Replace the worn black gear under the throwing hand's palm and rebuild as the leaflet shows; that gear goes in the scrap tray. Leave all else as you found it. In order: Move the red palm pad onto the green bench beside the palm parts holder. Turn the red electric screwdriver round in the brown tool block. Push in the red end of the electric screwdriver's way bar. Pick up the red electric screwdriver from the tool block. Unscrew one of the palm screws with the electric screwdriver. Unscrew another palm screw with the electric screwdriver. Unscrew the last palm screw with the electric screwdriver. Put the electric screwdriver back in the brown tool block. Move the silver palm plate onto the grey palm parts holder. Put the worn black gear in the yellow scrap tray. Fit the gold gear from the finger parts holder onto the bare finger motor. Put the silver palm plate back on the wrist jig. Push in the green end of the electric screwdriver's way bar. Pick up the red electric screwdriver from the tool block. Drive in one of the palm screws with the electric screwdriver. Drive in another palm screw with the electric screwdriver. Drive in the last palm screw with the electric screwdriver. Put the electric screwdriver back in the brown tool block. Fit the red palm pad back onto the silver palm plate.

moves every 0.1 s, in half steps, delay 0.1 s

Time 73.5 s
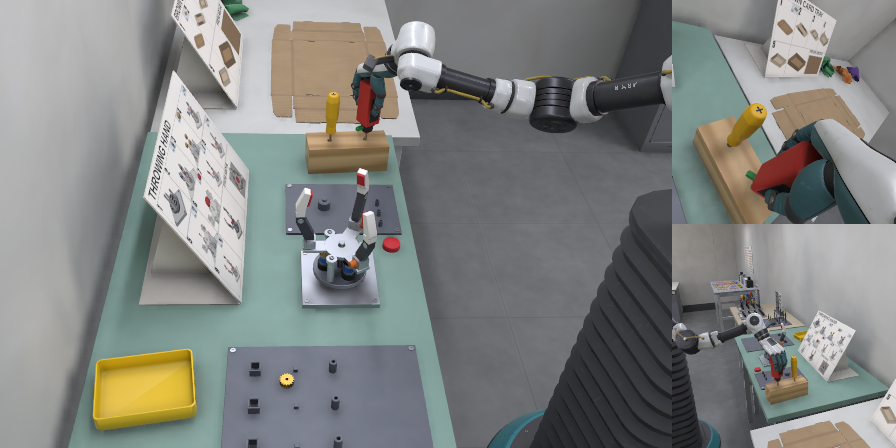C541 R532712595498600500440499580036t516521624i521572625m504572625r487569622l473569609e625684557

Rt501529491
hold
Rt501531490i500482495m501491497r501496499
hold
R504496499t501533489i500481495
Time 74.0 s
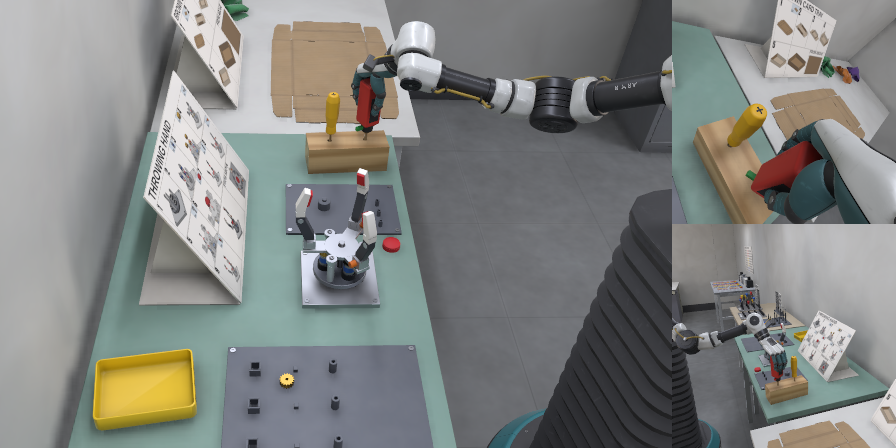C541 R532712595498600500440499580036t516521624i521572625m504572625r487569622l473568609e625684557

Ri499481495r501495499
Rt501534489i499480495m500490497
Rt501535488
Rt501536487i499480494
Ri499479494
R503480498t501537486m501489496r501494498
R503454498t501538485i500478493
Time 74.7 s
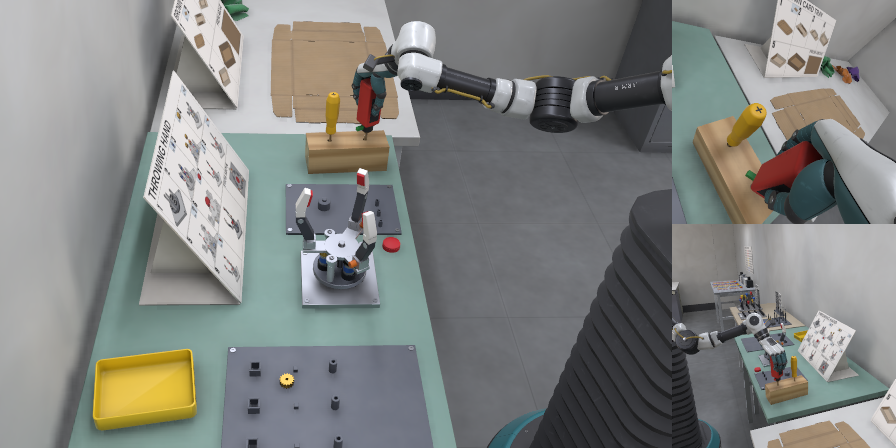C541 R532712595498600500440499580036t516521624i521572625m504572625r487569622l473568609e625684558

R500420497t501540484i500477493m501488496
R500390493t502541484i499476493
R490392470500496500500
R476418436500492500500
